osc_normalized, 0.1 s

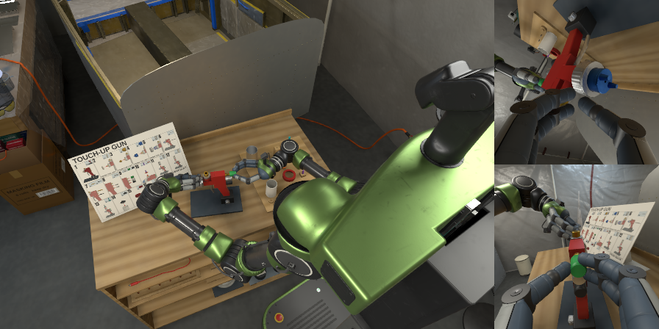R 556 121 1080, 41 91 -5, 91 -41 0, 9, tips 0 -14 145, 12 10 145, -12 14 146. L 612 270 1090, 10 -88 -46, 89 28 -35, 3, tips 0 11 146, 12 -10 146, -12 -9 146. Base. Camera -84 457 2066, 52 -32 -79, -53 -85 -1

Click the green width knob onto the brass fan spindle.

[0.006, 0.012, 0.009, -0.038, 0.011, 0.001, 1.00, 0.000, 0.000, 0.000, 0.000, 0.000, 0.000, 0.000, 0.000, 0.000, 0.000, 0.000, 0.000, 0.000, 0.000, 0.000, 0.95, 0.000, 0.000, 0.000, 0.000, 0.000, 0.000, 0.000, 0.000, 0.000, 0.000, 0.000, 0.000]
